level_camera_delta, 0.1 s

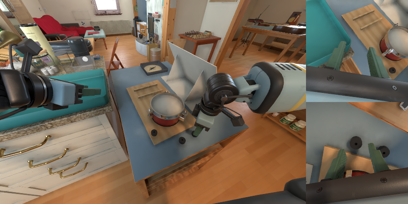R 191 385 239, -1 100 0, -51 -1 -86, 44. L -206 206 272, 26 58 77, 95 0 -32, 43. Base. Head -8 44. Camera 455, 0 69 72, 100 0 0

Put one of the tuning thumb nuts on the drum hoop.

R500511500500500500500 L500500500500500500500 B500500500
